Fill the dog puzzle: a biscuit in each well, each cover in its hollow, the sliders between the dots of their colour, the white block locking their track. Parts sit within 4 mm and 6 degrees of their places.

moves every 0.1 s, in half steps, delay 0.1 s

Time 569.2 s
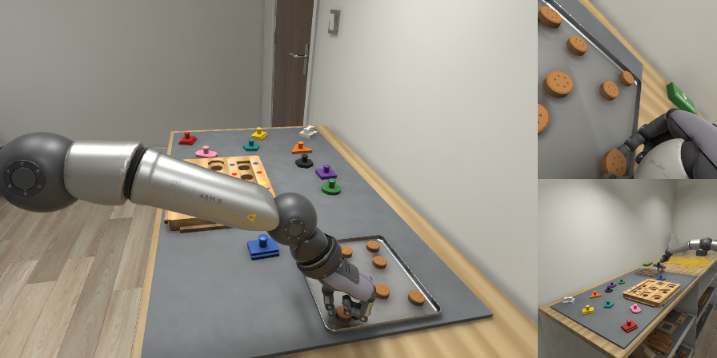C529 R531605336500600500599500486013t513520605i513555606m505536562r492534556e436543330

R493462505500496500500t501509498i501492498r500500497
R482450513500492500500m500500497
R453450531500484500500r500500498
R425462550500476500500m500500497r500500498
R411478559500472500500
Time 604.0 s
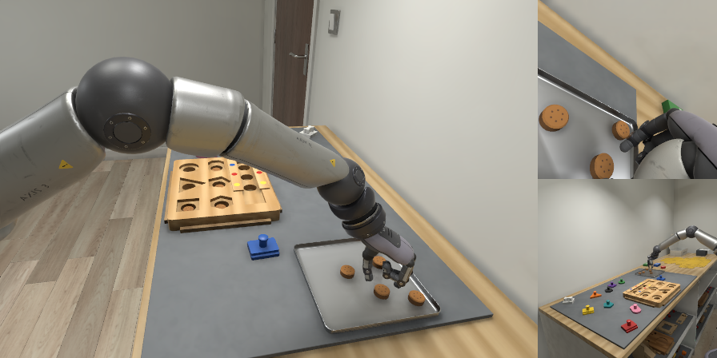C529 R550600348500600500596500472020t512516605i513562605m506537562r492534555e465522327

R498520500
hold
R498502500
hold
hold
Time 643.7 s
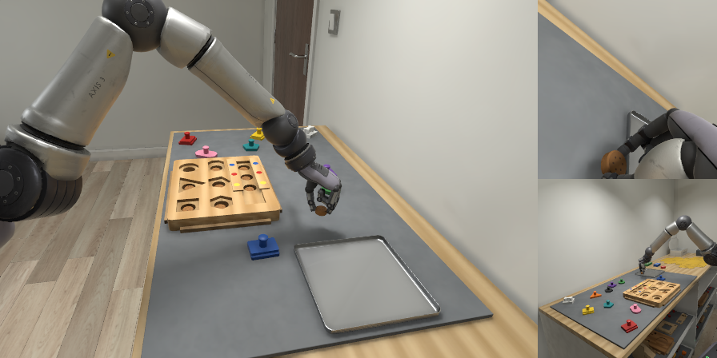C529 R526595396501600500597499477011t512522605i512555606m506537555r491535549e449505381

R386498573500478500500
R386498573500480500500e418484522
R386498571500480500500
R386498571502480502500
R386498573502478502500
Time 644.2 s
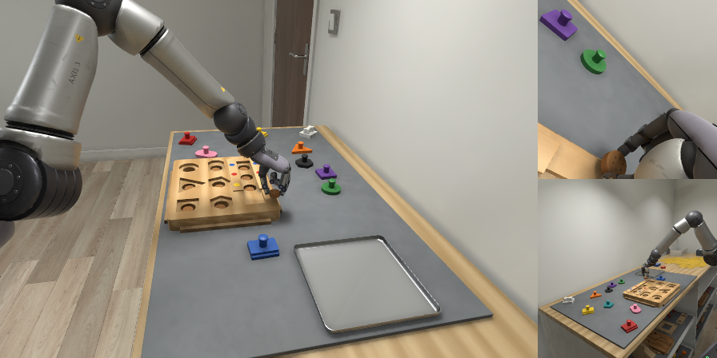C529 R501595413501600500600499493012t512522605i512555606m506538554r491536548e429501388

R386498573500478502500
R388498574500478500500
R386498571500480500500
R386498573500480500500
R386498573500480502500
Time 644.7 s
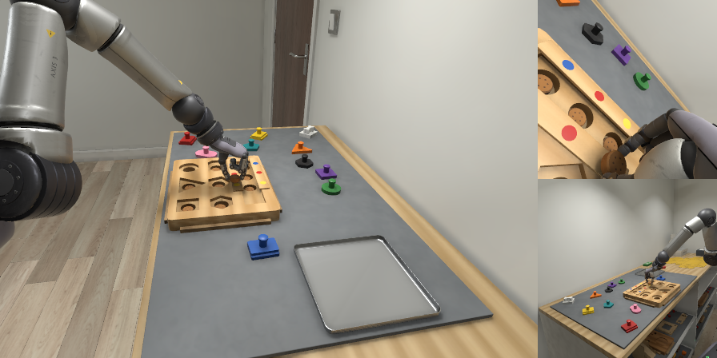C529 R476595429501600500600499509012t512522605i512555606m506538554r491536548e412500390

R386498573500478502500e454504495
R388498572502478502500e458504496
R397498565502480500500e464506499
R409498559502484500500e475506501
R430498545500490500500e492504500
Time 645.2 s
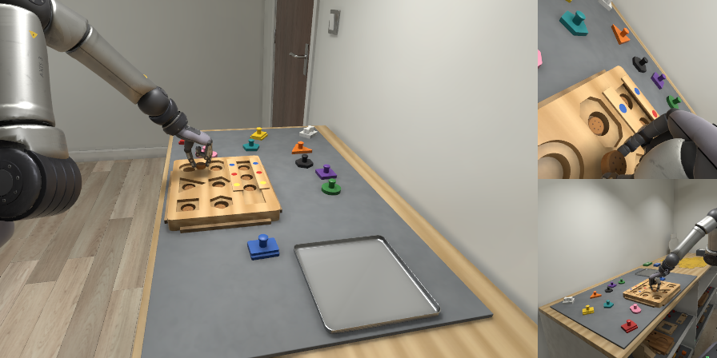C529 R452594445500600500597500525012t512522605i512555606m506538554r491536548e400502389

R451498531500494500500e504500501
R475498515
R489498506
hold
hold
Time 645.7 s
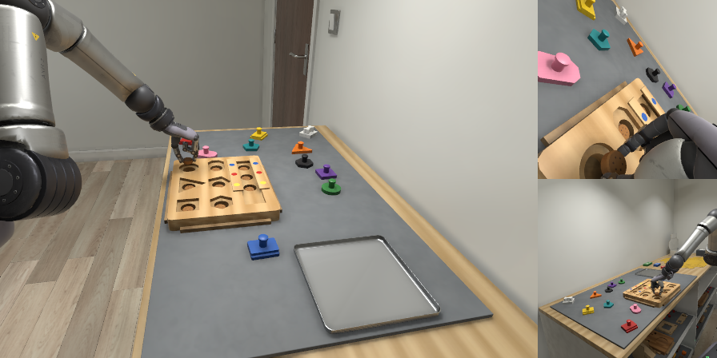C529 R444594450501600500596499528012t512522605i512555606m506538554r491536548e399502389

hold
hold
hold
R500500498
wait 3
R498510498
R498520498e508508512
R498526498
R498524500
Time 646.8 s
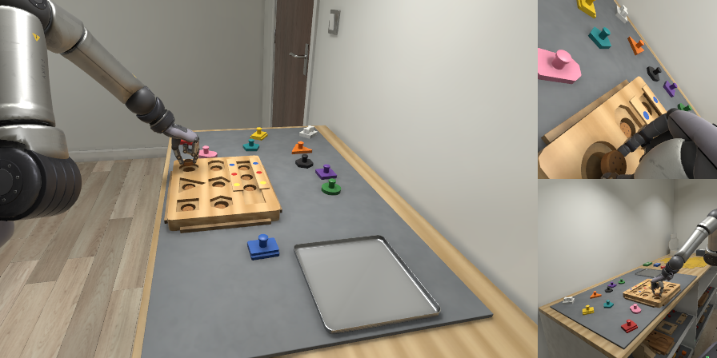C529 R444596450500600500596499528012t512522605i512555606m506538554r491536548e399503390

R500518500
R500512500
hold
R498502500
hold
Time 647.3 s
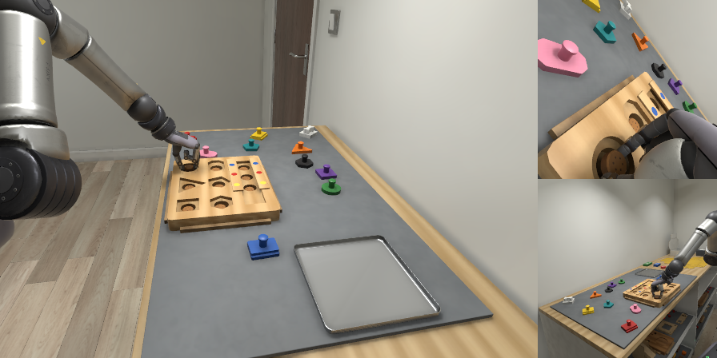C529 R444600450500600500596500528012t512522605i512555606m506538554r491536548e399505393

hold
R498500500t501505499i501495499
R498498500t500499500i500499500
Rt500498500i500502500
R498496500t500498500i500503500
R500490500t500497500i500504500
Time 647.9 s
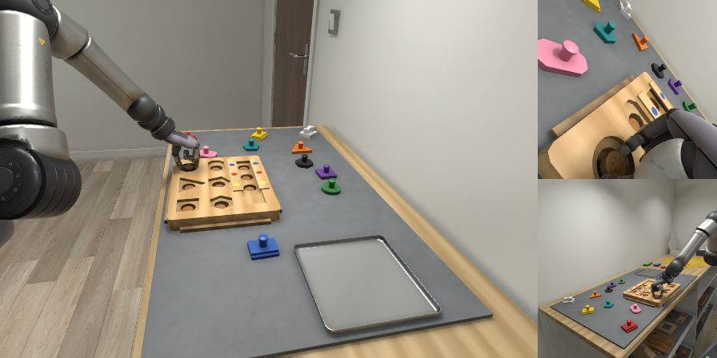C529 R444600450500600500596499528014t512520605i512556606m506538554r491536548e399505393

R500482500t500493499i500508499m500499502r500499502
R499474504i500505499m500499505r500499504
R500466512t500498500r500498505
R502462529t500501500m499500505r500499505e532488494
R506460540i500499500m499500504e538494502
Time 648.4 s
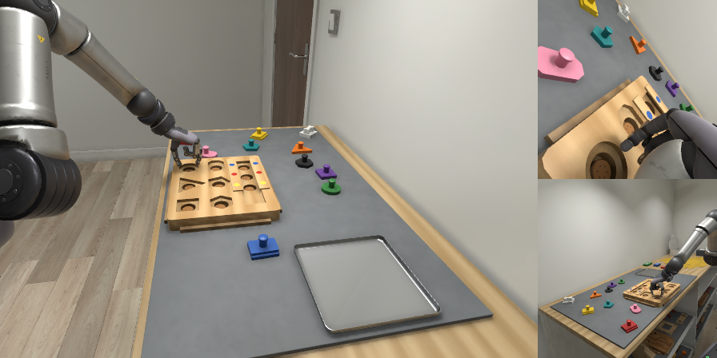C529 R444596451500600501596500528023t512514604i512563605m506537558r491534551e400503391

R506466542r500500502e533500507
R506476534t500501500e521504508
R502486519m500500501e509502506
R500492508500500500500e503500505
Re500500502
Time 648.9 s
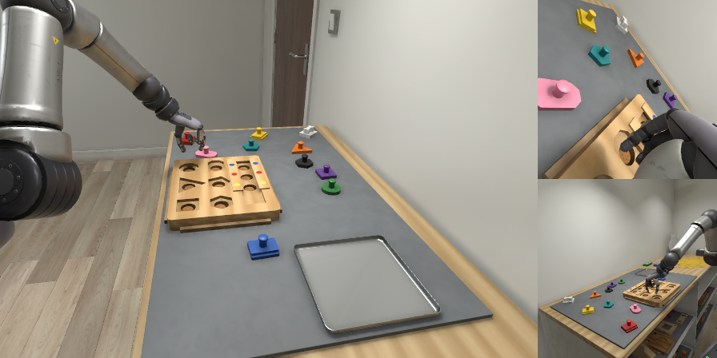C529 R445590459500600500596500528021t512516604i512563605m505536562r491534555e407502392

hold
hold
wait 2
Rt500497501i501504501m500500504
Rt500489502i501510502m499503518
Rt500480500i503519500m499522536
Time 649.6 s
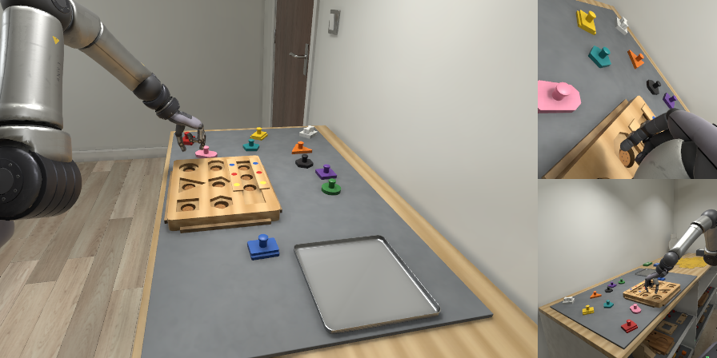C529 R445590459500600500596500528024t512514605i513565606m505536565r491534555e407502392

Rt500478498i504519499m499541537
Rt500484497i504514497m501548523
Ri505508498m501534507
Ri503504499m501517500
hold
